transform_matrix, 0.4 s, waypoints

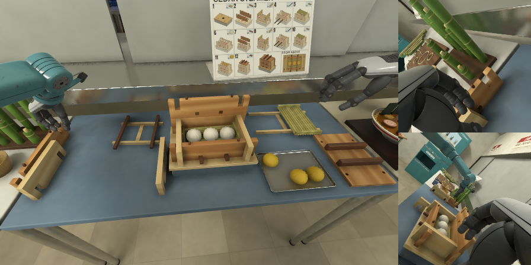R 500 -380 258, 8 40 -91, 17 90 41, 51, tips 15 14 124, 24 79 125, 7 80 126. L 627 405 122, -1 0 -100, -21 -98 0, 23, tips 15 -28 125, 24 -66 125, 7 -66 125. Base. Head -5 45. Camera 177 -8 497, 71 -7 -70, -9 -100 0
right matrix: -0.982 0.171 0.083 0.500 0.189 0.896 0.402 -0.380 -0.005 0.411 -0.912 0.258; gripper: 0.051; thumb: 0.015 0.014 0.124; index: 0.024 0.079 0.125; middle: 0.007 0.080 0.126
left matrix: 0.977 -0.215 -0.008 0.627 -0.215 -0.977 -0.001 0.405 -0.008 0.002 -1.000 0.122; gripper: 0.023; thumb: 0.015 -0.028 0.125; index: 0.024 -0.066 0.125; middle: 0.007 -0.066 0.125
base: 0.000 0.000 0.000
head: -0.095 0.778

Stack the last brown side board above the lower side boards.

right matrix: -0.982 0.171 0.082 0.500 0.189 0.896 0.402 -0.380 -0.005 0.411 -0.912 0.257
left matrix: 1.000 0.001 -0.007 0.626 0.001 -1.000 0.005 0.485 -0.007 -0.005 -1.000 0.091; thumb: 0.015 -0.027 0.125; middle: 0.007 -0.065 0.125
head: -0.096 0.779
